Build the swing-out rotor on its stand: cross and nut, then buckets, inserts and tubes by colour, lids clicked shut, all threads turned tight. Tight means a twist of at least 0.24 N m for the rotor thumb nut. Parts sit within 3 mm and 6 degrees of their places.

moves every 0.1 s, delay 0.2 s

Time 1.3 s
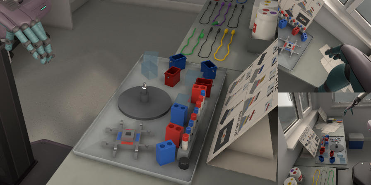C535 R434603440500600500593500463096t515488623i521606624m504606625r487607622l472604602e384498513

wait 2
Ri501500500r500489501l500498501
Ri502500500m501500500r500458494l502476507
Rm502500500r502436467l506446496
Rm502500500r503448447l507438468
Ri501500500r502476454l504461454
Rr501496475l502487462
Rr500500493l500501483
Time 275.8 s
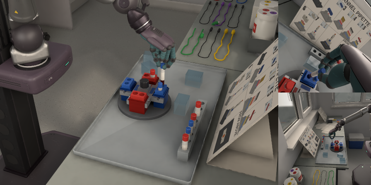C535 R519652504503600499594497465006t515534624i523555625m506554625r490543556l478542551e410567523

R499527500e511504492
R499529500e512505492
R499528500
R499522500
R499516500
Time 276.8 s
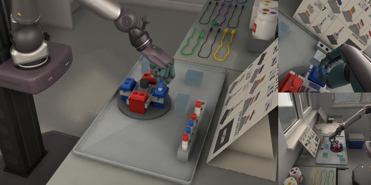C535 R520667504503600499594497465006t514534624i523555625m506554625r490543556l478542551e417569520

hold
hold
R499500499
hold
hold
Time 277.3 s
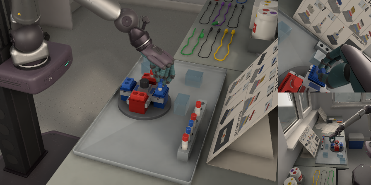C535 R520667504503600499594497465006t514534624i523555625m506554625r490543556l478542551e417569520

Rt500505498i500497499m500498499
Rt500499500i500499500m500499500
Rt500498500i500502500m500502500
Rt500496500i500505500m500505500
Rt500490500i501513500m500515500r500499502l500499501
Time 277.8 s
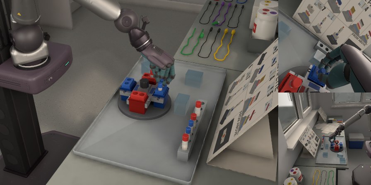C535 R520667504503600499594497465008t514532624i524556626m506555625r490543556l478542551e417569520

Rt501482500i500522499m500523499r500496504l501498505
Rt501488500i500517500m500517500r500499505l500499504
Ri499509500r500499503l501498504
Rr500501505l500499504
Rl501499504
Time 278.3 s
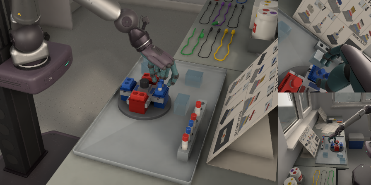C535 R519667504503600499594497465045t515517624i524576625m506576625r490541560l478540555e417569520

R499495500l500501503
R499487500r500500502l501500502
R502479498
R506474494r500499501
R515479486r500499501
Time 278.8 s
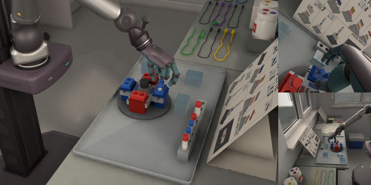C535 R520665504503600499594497465045t515517624i523577625m506577625r490541565l479539559e415568520

R526490476500500501500
R536502467
R543511461e536531461
R545514459501500501500e539536461
R545515459e539539465
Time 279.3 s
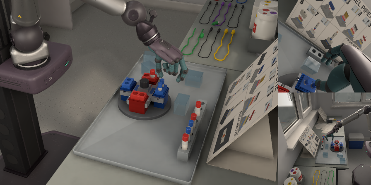C535 R529660495502600499594498465045t515517624i523577625m506577625r490540566l479539560e422574511

R539513464e535536473
R531511472500500500500
R520507481
hold
hold
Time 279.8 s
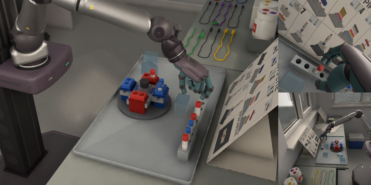C535 R545666480500600501594500465045t515517624i523577625m506577625r490540566l479539560e435588500

hold
R500499500
hold
R500500500t500506500i500494500m500494500
R499505501t500512500i500488500m500488500
R500510501i500488500m500488500
R500516501t500510500i500488500m500488500
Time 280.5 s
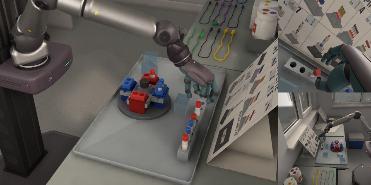C535 R547666479500600500594500465040t515519624i523574625m506574625r490540566l479539560e436589499

R500519501t500510500i500494500m500495500
R499514501i500494500m500495500
R499506501t500503500i500496500m500496500
Rt500500499i500498499m500498499
Rt500504498i500497498m500498498r500500499l500500499
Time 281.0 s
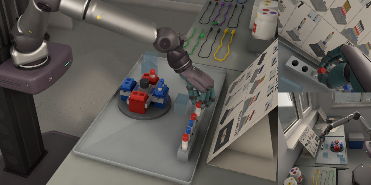C535 R547672479500600500594500465012t515533625i524560626m506561626r490540566l479539560e438590499

Rt501510497i499497499m500497498r500500497l500500497
Rt501512497i499496499l501500497
Rt501510497m500496499r500500497
Ri499495498m500494498r500500497l501501497
Rt500505499i499496499m500496499
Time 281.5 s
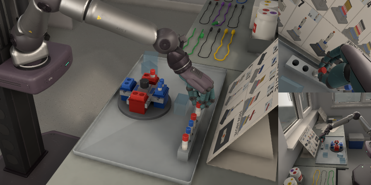C535 R547672479500600500594500465010t515535624i524559625m506560625r490540563l479539557e438590499

R499498500r500500497
R499491500t501506498r500500497l500500498
R499482500t501507498i500497499l500500498
R498469500
R496462502r499501498l500501499
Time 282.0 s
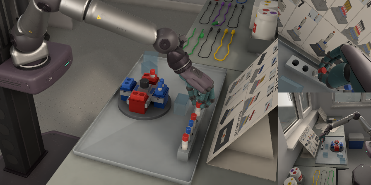C535 R547671479500600500594500465010t515534624i523559625m506560625r490540559l479540554e437590499

R486464504
R474471507e473479507
R458478510499500499500r500502499l500501499e461472510
R446481514e452468516
R439482516499500499500
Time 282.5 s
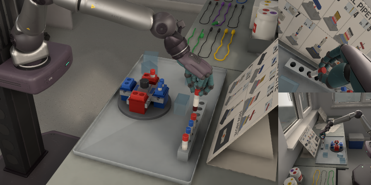C535 R542658480501600500594499465010t515534624i524558625m506560625r490541557l478541552e429582502

R436483516500500499500
R436483516500500499500t501509498i499496499m500496498
R437484516500500499500t501510497m500495497
R443486515500500499500i499495498
R452490512500500499500r500501499e460485532
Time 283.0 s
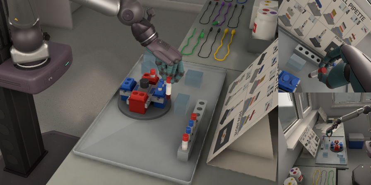C535 R518651487503600499594497465010t515534624i524558625m506560625r490543556l478542551e406569515

R467499508
R480506505m499495498
hold
R496504501
Rt501508498i499496499m500496499
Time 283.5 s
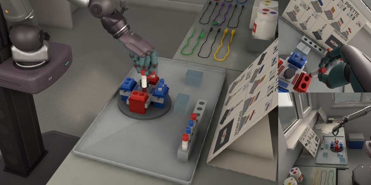C535 R502650491504600498593495465010t515534624i524558625m506560625r490543556l478542551e396565524

Rt501506498i499497499m500497499
hold
hold
R499500501
R499501501500500501500
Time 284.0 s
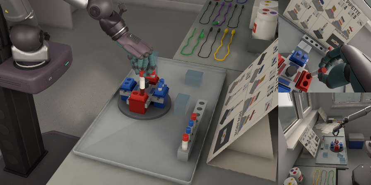C535 R502650491504600499594496465010t515534624i524559625m506560625r490543556l478542551e396565524

R498502501
R498503501
R498507501
R499512501
R499520501
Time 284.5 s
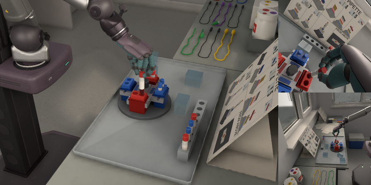C535 R502651491503600499594497465010t515534624i524559625m506560625r490543556l478542551e396565524

R499527501
R499530500
R499530500
R500525500
R499519500
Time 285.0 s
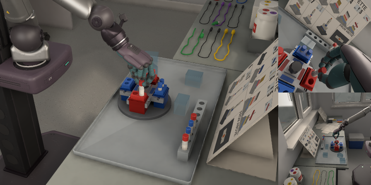C535 R502662491503600499594497465010t515534624i524559625m506560625r490543556l478542551e400566520

R499511500
hold
hold
hold
Rt500505499i499497499m500498499
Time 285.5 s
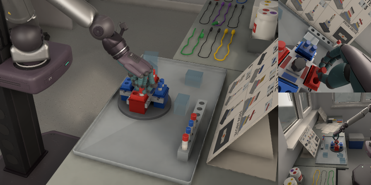C535 R502667491503600499594497465010t515534624i524558625m506560625r490543556l478542551e403567519

Rt500502500i500499500m500499500
Rt500499500i500501500m500501500
Rt500497500i500503500m500503500
Rt500495500i500505500m500505500
Rt500484500i501517500m500516500r500498504l500499501
